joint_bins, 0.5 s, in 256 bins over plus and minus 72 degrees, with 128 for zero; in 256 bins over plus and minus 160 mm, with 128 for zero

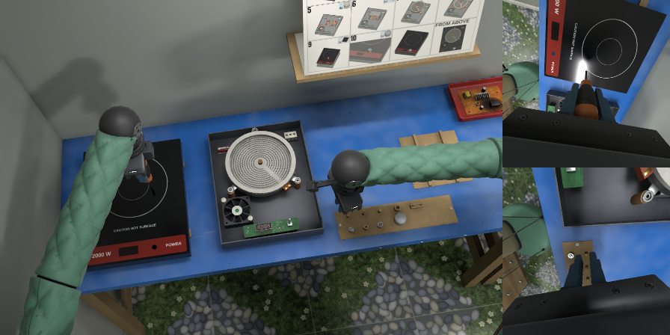R joints 59 31 -79 116 -117 96 -12, 607 -3 97, 1 0 -100, 100 5 1, 14. L joints 60 62 -56 100 77 -99 116, 772 469 247, 0 0 -100, 99 -12 0, 29. Torso joints 767. Base. Camera 105 317 1415, 46 -8 -89, -26 -96 -5

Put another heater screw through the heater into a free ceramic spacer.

121 147 129 143 124 125 140 32 128 128 128 128 128 128 128 0 128 128 128 128
